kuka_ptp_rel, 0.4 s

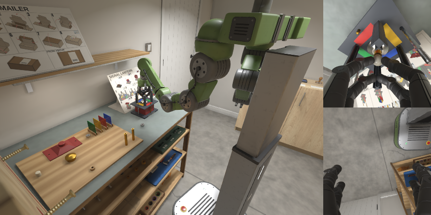R joints 73 -54 86 81 120 147 -42, 164 -463 90, 0 0 -100, 0 100 0, 126, tips 18 -74 147, 18 74 147, -18 74 147, -18 -74 147. L joints -4 19 32 74 141 132 20, 638 113 149, 32 -19 -93, 51 86 0, 11, tips 19 14 146, 18 -12 146, -18 -7 144, -18 8 144. Torso joints 754. Base. Camera -273 745 635, 66 -58 -48, -65 -76 3

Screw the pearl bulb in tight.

R: PTP_REL {A1 0.14, A2 -0.11, A3 0.02, A4 0.10, A5 0.05, A6 -0.02, A7 -0.11}
L: PTP_REL {A1 0.01, A2 -0.15, A3 0.10, A4 0.17, A5 -0.07, A6 0.13, A7 -0.08}
L: GRIP(18.1)
L: SET_thumb({thumb_x 0.4, thumb_y 7.1, thumb_z 0.4})
L: SET_index({index_x -2.0, index_y -9.5, index_z 3.0})
L: SET_middle({middle_x 0.0, middle_y -5.0, middle_z 0.2})
L: SET_ring({ring_x 0.0, ring_y 5.8, ring_z -0.1})
